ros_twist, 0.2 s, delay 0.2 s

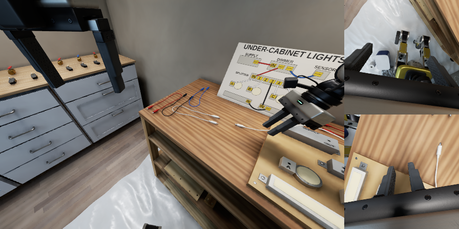R 430 -276 113, -1 39 -92, 100 0 -1, 26. L 285 188 314, 0 0 -100, 0 -100 0, 110. Base. Head 8 41. Camera 123 13 401, 75 11 -66, 15 -99 0

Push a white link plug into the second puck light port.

right_twist: {linear: {x: 0.159, y: -0.045, z: -0.094}, angular: {x: 0.87, y: -0.18, z: -0.52}}
right_gripper: {position: 0.026}
left_twist: {linear: {x: 0.000, y: 0.000, z: 0.000}, angular: {x: 0.00, y: 0.00, z: 0.00}}
left_gripper: {position: 0.110}
cmd_vel: {linear: {x: 0.000, y: 0.000}, angular: {z: 0.00}}
head: {pan: 0.00, tilt: 0.00}
